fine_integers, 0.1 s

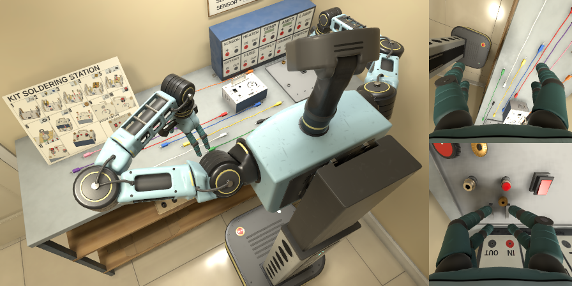R 589 -483 51, 25 1 -97, -4 100 0, 26, tips 19 -21 131, 19 21 131, -19 21 131, -19 -21 131. L 298 244 216, 0 0 -100, 94 35 1, 112, tips 19 66 131, 19 -66 131, -19 -66 131, -19 66 131. Base. Camera -211 353 963, 51 -20 -84, -43 -90 -5
58940,-48287,5085,-600,28932,57,2585,1854,-2134,13063,1857,2071,13113,-1857,2091,13101,-1857,-2117,13096,29820,24370,21609,17943,25779,96,11170,1857,6608,13105,1857,-6608,13104,-1857,-6608,13104,-1857,6613,13102,0,0,0

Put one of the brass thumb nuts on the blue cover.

58935,-48249,4860,-634,28923,23,2609,1854,-2138,13060,1857,2145,13106,-1857,2101,13096,-1857,-2069,13085,29807,24366,21609,17938,25769,75,11170,1857,6611,13104,1857,-6608,13104,-1857,-6608,13104,-1857,6614,13101,-3,12,-2
